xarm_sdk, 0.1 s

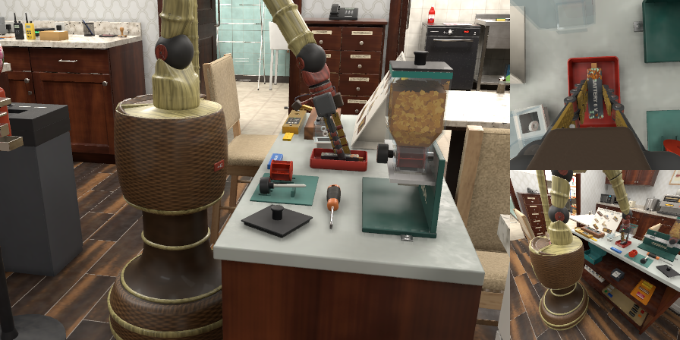R 647 -43 802, 33 11 -94, 30 -95 0, 31. Base. Camera 1109 -1416 1241, -45 83 -33, 88 48 0
arm.set_servo_cartesian([646.6, -43.5, 801.9, -179.8, -20.2, 17.3])
arm.set_gripper_position(200)
base.move(0.0, 0.0, 0.0)

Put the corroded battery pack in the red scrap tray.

arm.set_servo_cartesian([646.3, -43.8, 792.9, -179.9, -20.3, 17.3])
arm.set_gripper_position(0)
